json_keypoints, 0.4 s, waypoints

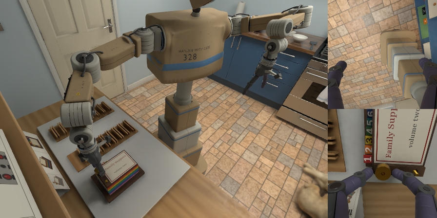R 322 -625 124, -1 0 -100, 95 30 -1, 32, tips 0 -24 146, 0 24 147. L 321 217 266, -3 -1 -100, 0 -100 1, 126, tips 0 72 146, 0 -71 147. Base. Camera 759 -580 786, -65 37 -67, 47 88 4
{"right": {"points": [323.3, -624.7, 244.5, 297.5, -632.6, 124.7, 346.9, -616.9, 124.2], "thumb": [0.0, -24.1, 145.6], "index": [0.0, 24.2, 146.6]}, "left": {"points": [324.8, 218.2, 385.7, 321.5, 144.3, 266.2, 321.4, 290.4, 265.2], "thumb": [0.0, 71.8, 146.0], "index": [0.0, -71.2, 147.2]}, "base": [0.0, 0.0, 0.000]}

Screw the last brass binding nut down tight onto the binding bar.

{"right": {"points": [323.3, -624.5, 248.5, 293.4, -634.1, 128.8, 351.0, -615.4, 128.2], "thumb": [0.0, -28.7, 145.5], "index": [0.0, 28.3, 146.5]}, "left": {"points": [325.3, 218.4, 385.5, 322.0, 144.5, 266.1, 321.9, 290.6, 265.0], "thumb": [0.0, 72.1, 146.0], "index": [0.0, -71.1, 147.2]}, "base": [-0.4, -0.1, 0.001]}
